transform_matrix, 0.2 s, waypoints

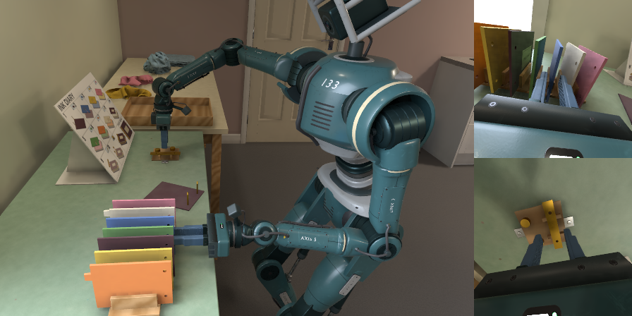R 492 -403 63, 1 0 -100, 15 99 0, 40. L 510 142 63, 99 -14 0, -14 -99 0, 22. Base. Camera 572 801 604, -26 -86 -45, -96 26 5
right matrix: -0.989 0.149 0.011 0.492 0.149 0.989 0.001 -0.403 -0.010 0.003 -1.000 0.063; gripper: 0.040
left matrix: -0.002 -0.140 0.990 0.510 0.002 -0.990 -0.140 0.142 1.000 0.001 0.002 0.063; gripper: 0.022
base: 0.000 0.000 0.000

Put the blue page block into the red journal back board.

right matrix: -0.989 0.145 0.011 0.492 0.145 0.989 0.001 -0.402 -0.010 0.003 -1.000 0.063
left matrix: -0.001 -0.141 0.990 0.522 0.002 -0.990 -0.141 0.139 1.000 0.002 0.001 0.063
